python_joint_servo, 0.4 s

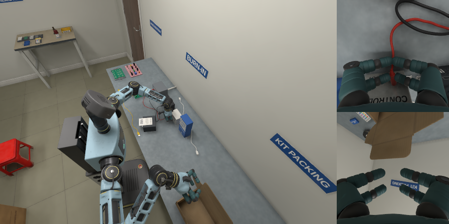R joints 71 92 -38 134 66 -86 -42, 465 -387 393, 77 -28 -58, 24 96 -14, 25, tips 19 -20 109, 19 20 109, -19 20 109, -19 -20 109. L joints 65 57 -80 95 75 -80 -47, 484 292 26, 0 0 -100, -10 100 0, 0, tips 19 5 108, 19 -7 108, -19 -11 108, -19 10 108. Torso joints 686. Base. Camera 281 -506 1146, 16 61 -78, 97 -23 2
right.servo_j([1.242, 1.608, -0.665, 2.336, 1.148, -1.493, -0.725])
right.gripper.move(0.025)
right.move_thumb(0.019, -0.020, 0.109)
right.move_index(0.019, 0.020, 0.109)
right.move_middle(-0.019, 0.020, 0.109)
right.move_ring(-0.019, -0.020, 0.109)
left.servo_j([1.142, 1.003, -1.402, 1.660, 1.317, -1.395, -0.814])
left.gripper.move(0.000)
left.move_thumb(0.019, 0.005, 0.108)
left.move_index(0.019, -0.007, 0.108)
left.move_middle(-0.019, -0.011, 0.108)
left.move_ring(-0.019, 0.010, 0.108)
torso.move(0.686)
base.move(0.000, 0.000, 0.000)

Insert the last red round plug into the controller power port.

right.servo_j([1.241, 1.604, -0.666, 2.333, 1.145, -1.494, -0.726])
right.move_thumb(0.019, -0.020, 0.108)
right.move_ring(-0.019, -0.021, 0.109)
left.servo_j([1.141, 1.004, -1.403, 1.663, 1.316, -1.395, -0.814])
left.gripper.move(0.027)
left.move_thumb(0.019, 0.022, 0.109)
left.move_index(0.019, -0.021, 0.110)
left.move_middle(-0.019, -0.022, 0.109)
left.move_ring(-0.019, 0.022, 0.110)
